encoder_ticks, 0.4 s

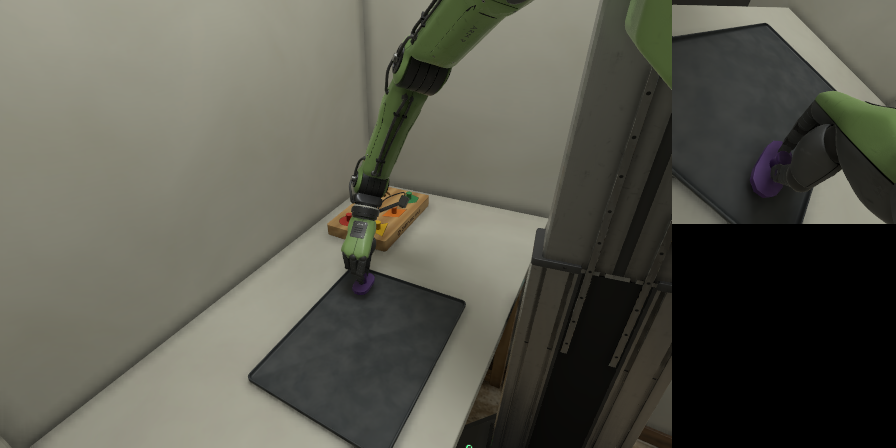R joints -55 36 52 41 32, -45 -473 46, 0 -3 -100, 100 8 0, 2, tips 15 36 124, 16 61 125, 6 44 63, -11 42 56. Torso joints 920. Base. Camera 591 -151 632, -73 -44 -52, -47 88 -9
1425,2463,2636,2510,2406,2,15,36,124,16,61,125,6,44,63,-11,42,56,920,0,0,2048

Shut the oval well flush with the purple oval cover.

1454,2444,2607,2498,2386,0,16,46,120,17,51,122,6,44,64,-11,42,56,920,0,0,2048
